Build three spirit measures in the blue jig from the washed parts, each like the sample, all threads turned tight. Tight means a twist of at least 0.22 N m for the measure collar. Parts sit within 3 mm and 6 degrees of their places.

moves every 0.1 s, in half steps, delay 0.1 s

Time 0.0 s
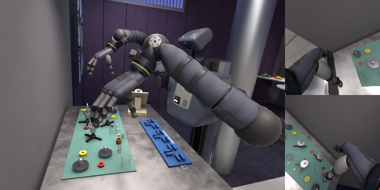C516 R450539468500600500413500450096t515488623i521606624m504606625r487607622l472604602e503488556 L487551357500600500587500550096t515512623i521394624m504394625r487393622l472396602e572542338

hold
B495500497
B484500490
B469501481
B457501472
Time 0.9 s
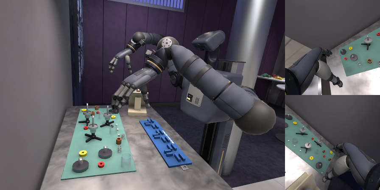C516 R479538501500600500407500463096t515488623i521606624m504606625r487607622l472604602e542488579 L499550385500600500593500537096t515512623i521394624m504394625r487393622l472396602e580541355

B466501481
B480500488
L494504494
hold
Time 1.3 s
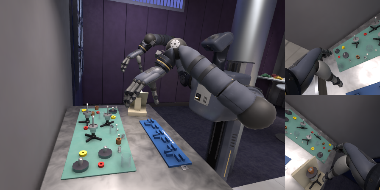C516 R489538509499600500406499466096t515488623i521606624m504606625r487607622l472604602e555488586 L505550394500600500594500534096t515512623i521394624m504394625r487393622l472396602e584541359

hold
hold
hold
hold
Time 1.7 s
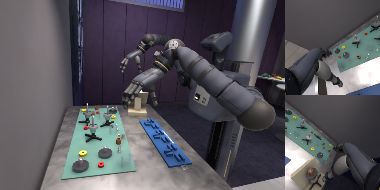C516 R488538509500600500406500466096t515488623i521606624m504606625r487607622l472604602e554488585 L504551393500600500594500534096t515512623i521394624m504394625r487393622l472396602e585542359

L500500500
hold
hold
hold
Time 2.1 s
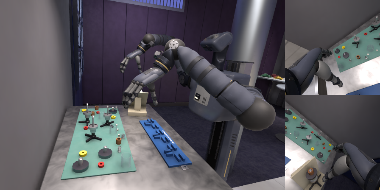C516 R488539509500600500406500466096t515488623i521606624m504606625r487607622l472604602e554488586 L504551393500600500594500534096t515512623i521394624m504394625r487393622l472396602e585542359

hold
Li501500500r500507501l500501501
Li502500500m501500500r500533498l502518507
Lm502500500r501561474l505549500
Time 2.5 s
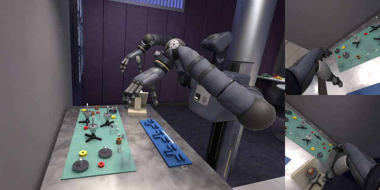C516 R488539509500600500406500466096t515488623i521606624m504606625r487607622l472604602e554488586 L504551393500600500594500534096t515512623i522395624m504394625r487405623l472401605e585542359

Li502500500r502554453l507562474
Lr500529451l504542454
Ll502515462
Lr501501489
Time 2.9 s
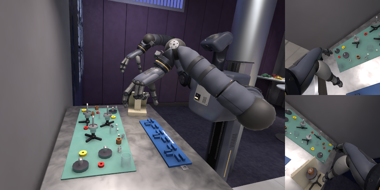C516 R488539509500600500406500466096t515488623i521606624m504606625r487607622l472604602e554488586 L504551393500600500594500534096t515512623i524395624m506394625r489460570l478462567e585542359

Lr501500496
Ll501500498
Ri501500500r500494501l500499500 Lr500500499
Ri502500500m501500500r500467498l502482507 Ll500500498
Rm502500500r502439474l505451500 Ll500500498
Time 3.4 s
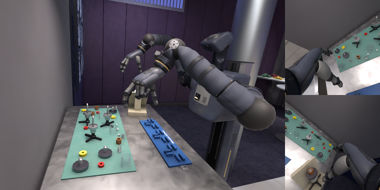C516 R488539509500600500406500466096t515488623i522605624m504606625r487602622l472603603e554488586 L504551393500600500594500534096t515512623i524395624m506394625r490460566l479461562e585542359

Ri502500500m502500500r502445453l507438474
Rr504471452l505457454
Rr502495472l503486462
Rr500499489l501500481
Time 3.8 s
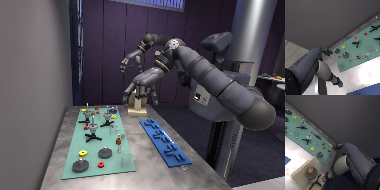C516 R488539509500600500406500466096t515488623i524605624m506606625r490540574l478538571e554488586 L504551393500600500594500534096t515512623i524395624m506394625r490460566l479461560e585542359

Rr500500495l501501493
hold
R499498506
R498494515498502501500
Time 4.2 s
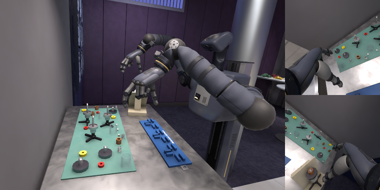C516 R488539509500600500406500466096t515488623i524605624m506606625r490540566l479539560e555489586 L504551393500600500594500534096t515512623i524395624m506394625r490460566l479461560e585542359

R495490526498504501500
R495486538497506502500e518510522
R496484547497508502500e525512529
R496482554495508503500e526520535
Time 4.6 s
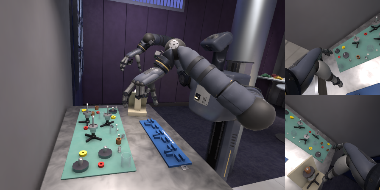C516 R487536516499600498405498470096t515488623i524605624m506606625r490540566l479539560e558491591 L504551393500600500594500534096t515512623i524395624m506394625r490460566l479461560e585541359

R497484563495508503500e529528539
R498486569494508501500e529536543
R500488573491508501500e528542546
R501494574491506501500e528548546
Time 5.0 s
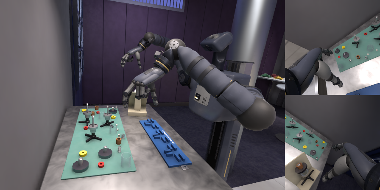C516 R486533528497600494403495475096t515488623i524605624m506606625r490540566l479539560e563497598 L504551393500600500594500534096t515512623i524395624m506394625r490460566l479461560e585542359

R503500571490504499500e524554544
R505508565489502497500e519562542
R505514558489500497500
R506520548489496497500
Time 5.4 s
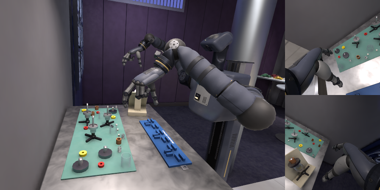C516 R487533545497599484403494479096t515488623i524605624m506606625r490540566l479539560e569514611 L504551393500600500594500534096t515512623i524395624m506394625r490460566l479461560e585542359

R506526536491492496500
R504530521490488495500
R503530505490484495500e478570514
R502528492492478498500e464574506
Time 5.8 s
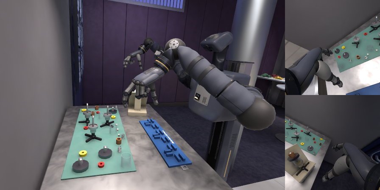C516 R488539551502597475404494472096t515488623i524605624m506606625r490540566l479539560e566531616 L504551393500600500594500534096t515512623i524395624m506394625r490460566l479461560e585542359

R499526479494476499500e455570499
R499524468497474499500e446560493
R499518456498470501500
R501510448501468502500e440542478
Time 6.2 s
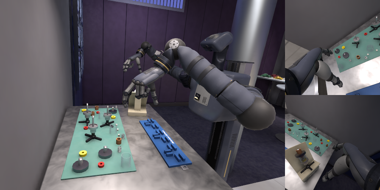C516 R488545545507596472411493454096t515488623i524605624m506606625r490540566l479539560e556544614 L504551393500600500594500534096t515512623i524395624m506394625r490460566l479461560e585542359

R503506444504468502500e438530472 Le503498501
R504500441506466506500e441518468 Le503498501
R507496442508468509500e442508467 Le501498502
R509492443510470508500e444502466
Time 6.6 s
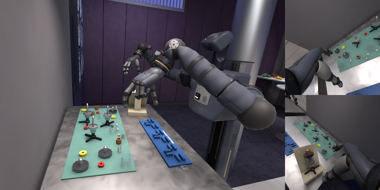C516 R489546533511597477426492433096t515488623i524605624m506606625r490540566l479539560e542549608 L504551393500600500594500534096t515512623i524395624m506394625r490460566l479461560e585541359

R510488447512472509500e450490465 Le502500499
R510486452512474509500e457482468 Le500502500
R511486456511476510500e461484467
R511486460511478510500e468482470
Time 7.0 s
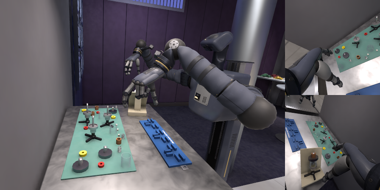C516 R491543522508599489443495418096t515488623i524605624m506606625r490540566l479539560e531546600 L504551393500600500594500534096t515512623i524395624m506394625r490460566l479461560e585541359

R511488468510482508500e476478477
R509490473510486508500e481482481
R508492479509488506500e485482483
R505492485506492506500
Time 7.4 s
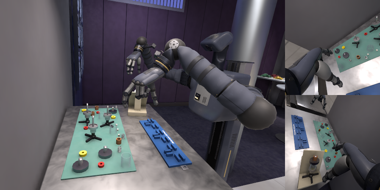C516 R493541516503600496453498412096t515488623i524605624m506606625r490540566l479539560e528542596 L504551393500600500594500534096t515512623i524395624m506394625r490460566l479461560e585541359

R504494491504494502500
hold
hold
hold
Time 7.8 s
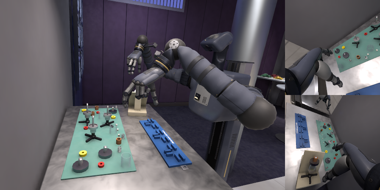C516 R493540514500600500458500409096t515488623i524605624m506606625r490540566l479539560e526540594 L504551393500600500594500534096t515512623i524395624m506394625r490460566l479461560e585541359

R493506485501494502500t500507501i500490501m500492500 L486506508500502500500t500493501i500510501m500508500
R485516467499488503500t500512501i500485501m500488500 L467512518500504500500t500488501i500515501m500512500
R470526448500482500500t500512501i500487500m500488500 L444520527500508500500t500488501i500513500m500512500
R461534432500474500500t500512500i500489500m500488500 L428526535500510500500t500487500i500511500m500512500
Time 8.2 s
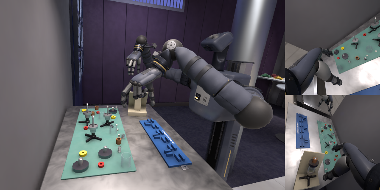C516 R492542510499600500462500408088t515495624i524595626m506599625r490540566l479539560e523541592 L501552395500600500595500532088t515505624i524405626m506401625r490460566l479461560e582541361

R456540421500470500500t500513500i500489500m500488500 L417530541500512500500t500487500i500511500m500512500
R456542417500468500500t500512500i500495500m500488500 L413532546499512503500t500489500i500505500m500512500
R457542414498468501500t500505500i500496500m500495500 L413534546499514503500t500495500i500504500m500505500
R457544414498468501500t500499500i500499500m501500500 L413534546500514500500t500499500i500501500m501500500l500500499
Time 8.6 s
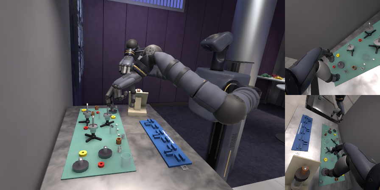C516 R483550494500600501483501401058t515510624i524582625m506584625r490540566l479539560e513544577 L483558404500600500597500524058t515490624i524418625m506416625r490460566l479461560e569543370

R457544414500468500500t500504500i500496500m500499500r500500499l500500499 L412534547501512502500t500495500i500505500m500501500r500500499l500499498
R455546415500468500500t500502500i500499500m500498500r500499500l500499500 L413536546499512503500t500498500i500501500m500502500r500499500l500500499
R456546417499468503500t500505500i500498500m500497500r500500499l500500499e477502406 L425536539499512503500t500496500i500502500m500504500r500500499e471506537
R460546419499468503500t499500500i500501500m500499500r500500501l500500501e483500400 L438532533499508503500t500501500i500499500m500501500r500500501e467500553
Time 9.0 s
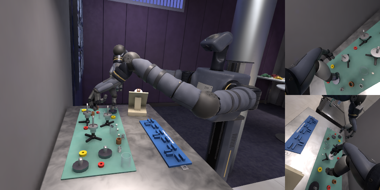C516 R472560474501600500509500400052t515513624i524580625m506582625r490540566l479539559e505547556 L464566414501600500599499514051t515486624i524421625m506419625r490460566l479461559e556545384

R464542426498472501500t500499500e491500405 L457524522498506501500e471508548
R470540439498478501500t500499500 L475518513e485512528
R478528460499486503500 L490508504e495504508
R491518477501492502500l500500499 L499502503
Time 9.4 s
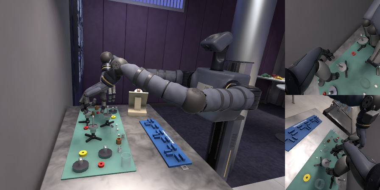C516 R463571457500600500531500405052t515513624i524581625m506580625r490540566l479539560e503547532 L453573419500600500600500509052t515486624i524420625m506420625r490460566l479461559e550546394

R498508492
R499502498498498501500
hold
R500500500
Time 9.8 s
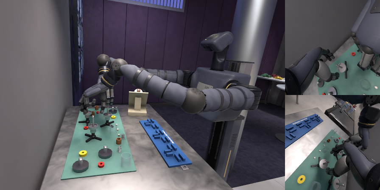C516 R463573455500600500534500406052t515513624i524581625m506580625r490540566l478539559e503547530 L454573420500600499600500509052t515486624i524420625m506420625r490460566l478461559e550546394

hold
hold
hold
R498512501
R498528501
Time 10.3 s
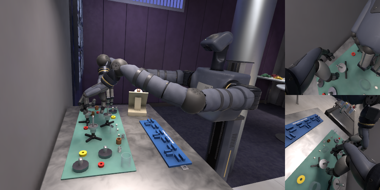C516 R462573455500600500534500406052t515513624i524581625m506580625r490540566l478539559e503548531 L454573420500600499600500509052t515486624i524420625m506420625r490460566l478461559e550546394

R498544501
R498554501
R498556501
R498550501t500504500i500496500m500496500
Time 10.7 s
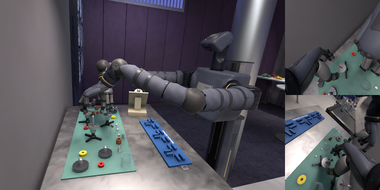C516 R462583455500600500534500406052t515513624i524581625m506580625r490540566l478539559e504554532 L454573420500600499600500509052t515486624i524420625m506420625r490460566l478461559e550546394

R500536500t500505500i500495500m500495500
R500522500t500505500i500495500m500495500
R500510500t500504500i500495500m500495500
Rt500504500i500495500m500495500
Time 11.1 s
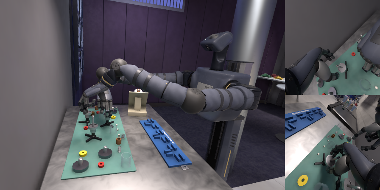C516 R462590455500600500534500406043t515518624i524576625m506576625r490540566l478539559e504557532 L454573419500600499600500509052t515486624i524420625m506420625r490460566l478461559e550546394

Rt500501500i500495500m500495500
Rt500503499i500499499m500499499r500500499
Rt501510498i499497499m500497498r500500498l501500499
Rt501517497i499495499m500495498r500500497l501500497
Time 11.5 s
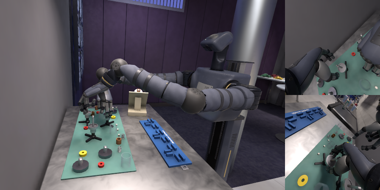C516 R462591455500600500534500406040t515518624i524573625m506573625r490540566l478539559e504557532 L454573419500600500600500509052t515486624i524420625m506420625r490460566l479461559e550546394

Rt501516497i499493499m500493498r500500497
R500496500i499491499m500492498r500500497l501500497
R503484501500502500500r500500497
R507470500500506500500r500500497l500500498
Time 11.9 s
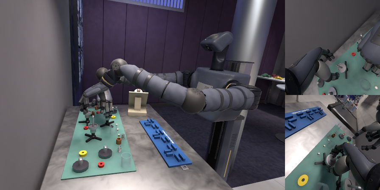C516 R462590455500600500534500406037t515521624i524573625m506573625r490540562l479539556e504557532 L454573420500600499600500509052t515486624i524420625m506420625r490460566l479461559e550546394

R518470503501520502500t501515497r500500497l500500498
R535478504501534502500e499502559
R549484507500548500500r500501497l500501498e502502576
R559484508499558498500e507498580
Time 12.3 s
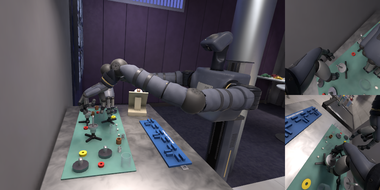C516 R466585456499600501519501402037t515520624i524573626m506573625r490540559l479539554e504556540 L454573419500600500600500509052t515486624i524420625m506420625r490460566l478461559e550546394

R565488507497564499500
R567490506499566498500r499501499l500501499
R568492508499564498500
R565492507499564498500
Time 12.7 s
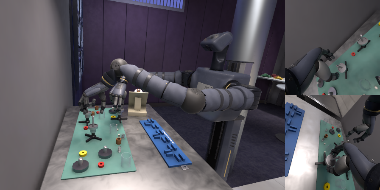C516 R481582458499600500466500406037t515520624i524573626m506573625r490541557l478541552e506554557 L454573420500600500600500509052t515486624i524420625m506420625r490460566l479461559e550546394

R565496507499566498500r500501499l500501499
R564496508499566498500
R565496507501564497500
R565496507502564499500
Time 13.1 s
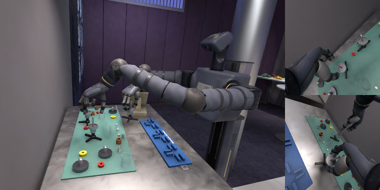C516 R494582459499600499429499429037t515520624i524573626m506573625r490542556l478542551e505552556 L454573420500600500600500509052t515486624i524420625m506420625r490460566l478461559e550546394

R565498507502566499500e488472435
R564502505502566499500e493452427
R565502507502566499500e498430424
R565502507502564499500e506424419
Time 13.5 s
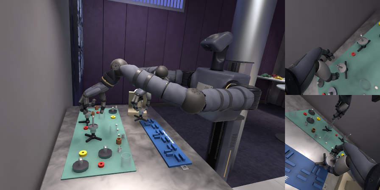C516 R510582461499600499403499478037t515520624i524573626m506573625r490542556l478542551e503542539 L454573420500600499600500509052t515486624i524420625m506420625r490460566l478461559e550546394

R558506507503558498500e513432422
R548508506503550498500e516444434
R534510505502536499500e512462455
R521510504502522499500e508480471 L500500500
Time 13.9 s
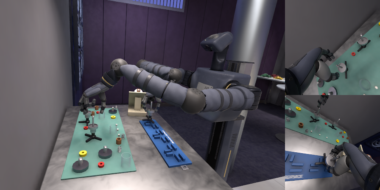C516 R522583463499600499402499518037t515520624i524573626m506573625r490542556l478542551e506530526 L454573419500600500600500509052t515486624i524420625m506420625r490460566l478461559e550546394

R510506501e503492486
R503502501501502497500
hold
hold
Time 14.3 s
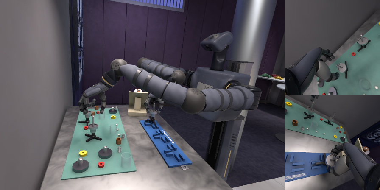C516 R523584463499600500403499525037t515520624i524573626m506573625r490542556l478542551e506529524 L454573419500600500600500509052t515486624i524420625m506420625r490460566l478461559e550546394

hold
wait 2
R504504500e505494492
R508510498e505488492
R506510499e506484494
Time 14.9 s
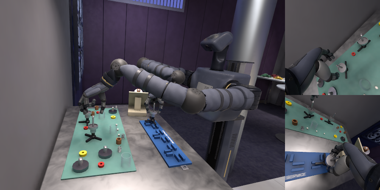C516 R524585463500600500403500525037t515520624i524573626m506573625r490542556l478542551e507528524 L454573419500600499600500509052t515486624i524420625m506420625r490460566l479461559e550546394

R503510498e503486498
R500510500e503488498
R500510500e503488498
Re503492498
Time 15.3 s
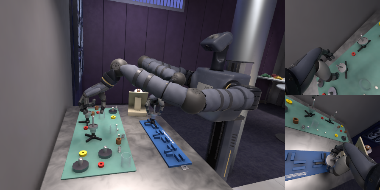C516 R524587463500600500403500525037t515520624i524573626m506573625r490542556l478542551e508525523 L454573419500600499600500509052t515486624i524420625m506420625r490460566l478461559e550546394

R503500501
hold
hold
R500506500t501511498i499494499m500495499r500501500e502496499 L500512500
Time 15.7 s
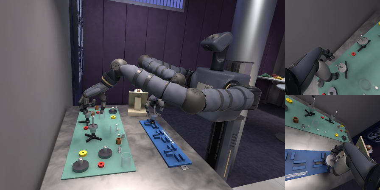C516 R525588463500600500403500525037t515520624i524573626m506573625r490542556l478542551e508525523 L454573419500600499600500509052t515486624i524420625m506420625r490460566l478461559e550546394

R500512500t500504500i500498500m500498500e504492495 L498526501
R500508500t500499500i500501500m500501500r500499500e504494495 L498544501
Rt500498500i500502500m500502500r500499500 L498554501
R502502499t500497500i500503500m500503500 L497558499
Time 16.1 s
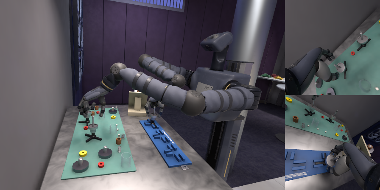C516 R524590463500600500403500525040t514519624i524574626m506574625r490542556l478542551e508523523 L453580420500600499600500509052t515487624i524420625m506420625r490460566l478461559e551551393

R500498500t501500500i500500499m500500499 L497550499t500496500i500504500m500504500
R500482500t500496500i500505500m500504500e508474502 L500536500t500495500i500505500m500505500
R500462500t500496500i500505500m500505500r500498503l500499501e519446507 L501522502t500495500i500505500m500505500
R503442501t500496500m500504500r500499506l501498505e529426513 L500510500t500496500i500505500m500505500
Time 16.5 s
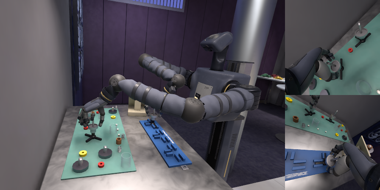C516 R524588463500600500403500525044t515517624i524576625m506576625r490541556l478542551e509521523 L453589420500600500600500509046t515484624i524423625m506423625r490460566l478461559e551555393

R501430502l500498504e530428519 Lt500501500i500505500m500505500
R496436500500498500500r500500503l501499506e529440520 Li500505500m500505500
R487452498502494499500r500500502e525454522 Lt500499500i500501500m500501500
R463468497502488499500r500500502l501499504e510478531 Lt500491499i499502499m500501499r500500499
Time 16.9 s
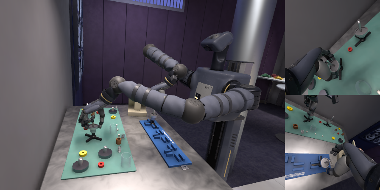C516 R524573463500600500403500524052t515513624i524580626m506580625r490540562l479540557e517504528 L453591420500600499600500509040t515484625i524429626m506429626r490460566l479461559e551556393

R437480497500482500500r500500502l500500502e492504545 Lt501484498i499504499m500503499r500500497l501499498
R415488496500474500500r500500502l500500501e483518553 Lt501482497i499507499m500507498
R401494495500468500500r500500502e482526555 L501498502t501485497i499508499r500500497l501499497
R396494496498468501500e480540555 L503484501t501484497i499510498m500509497r500500497
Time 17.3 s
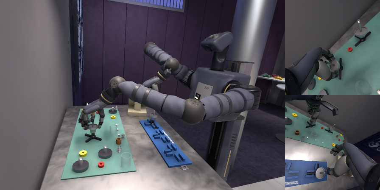C516 R511569462500600501401500510052t515513624i524580626m506580625r490540564l479539559e515505535 L453591420500600500600500509038t515480624i524427625m506428625r490460564l479461558e551556393

R396496496498468501500 L508468498500502500500r500500497l500500498
R396498496498466501500 L528462492500508500500r500500497l500500498
R395500494499466503500 L555464487500516500500
R395500494499468503500 L582472480502522499500r500499497l500499498e555500422
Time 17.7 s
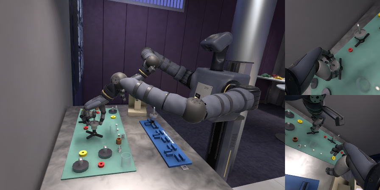C516 R485569461501600500402501482052t515513624i524580626m506580625r490540566l479539559e510516547 L457584419499600499600501504037t515480625i524428625m506428625r490460560l479460555e555554386

R397502493498468501500e488530512 L600480476502528499500
R397504493498466501500e488526500 L609486475501530497500r500499497l500499498
R395504494498466501500 L610490477501530497500
R395506494498468501500 L609496475501530497500
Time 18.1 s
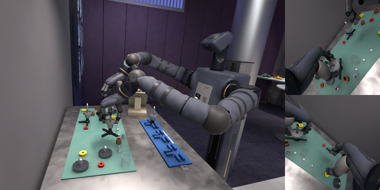C516 R465569459500600501408501460052t515513624i524580626m506580625r490540566l479539559e508521548 L476580414499600499599501487037t515480625i524428625m506428625r490459558l478459553e567555372

R397508493498468501500 L609496475502530499500m500508498r499499499l500499499
R409510493498472501500 L611498474502530499500
R425510492498476501500 L611500474501530497500
R449510494499482503500 L610500477501530497500
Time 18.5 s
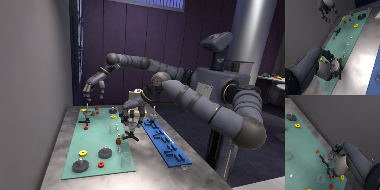C516 R440571458501600501421501438052t515513624i524580626m506580625r490540566l479539559e505531537 L503580408499600500593501462037t515480625i524428625m506428625r490458556l478458551e592558356

R472512496499490503500 L610502477501532497500
R487506498 L609506475501532497500
R497502499 L607508476502530499500
L598510480502526499500
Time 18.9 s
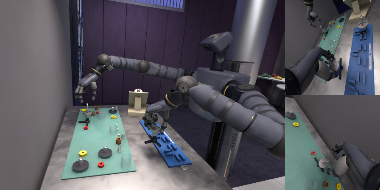C516 R434573458500600501426500433052t515513624i524580626m506580625r490540566l479539559e504534534 L527581402499600499581500442037t515480625i524428625m506428625r490458556l478458551e615558350

L583512482501522497500
L557514486501516497500
L533512492502510499500
L515508498
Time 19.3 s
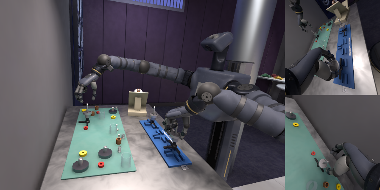C516 R434573458500600500426500433052t515513624i524580626m506580625r490540566l479539559e504534534 L542583399499600500573500431037t515480625i524428625m506428625r490458556l478458551e628555350

hold
hold
hold
hold
hold
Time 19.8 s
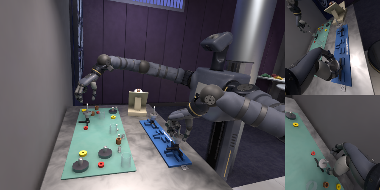C516 R434573458500600500426500433052t515513624i524580626m506580625r490540566l479539559e504534534 L544584399500600500571500430037t515480625i524428625m506428625r490458556l478458551e630555350

hold
L500504500
L499510498
L500512500
L500510500
L500510500
